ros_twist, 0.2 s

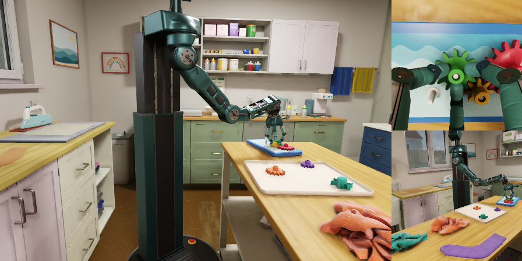R 204 567 51, 10 17 -98, 58 -81 -8, 22, tips 0 -20 151, 18 10 151, -15 8 149. Base. Camera 899 -632 351, -75 64 -19, 65 76 2

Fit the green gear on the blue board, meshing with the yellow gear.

twist: {linear: {x: 0.001, y: 0.004, z: -0.002}, angular: {x: 0.00, y: 0.00, z: 0.00}}
gripper: {position: 0.023}
thumb: {thumb_x: 0.000, thumb_y: 0.000, thumb_z: 0.000}
index: {index_x: 0.000, index_y: 0.000, index_z: 0.000}
middle: {middle_x: 0.000, middle_y: 0.000, middle_z: 0.000}
cmd_vel: {linear: {x: 0.000, y: 0.000}, angular: {z: 0.00}}
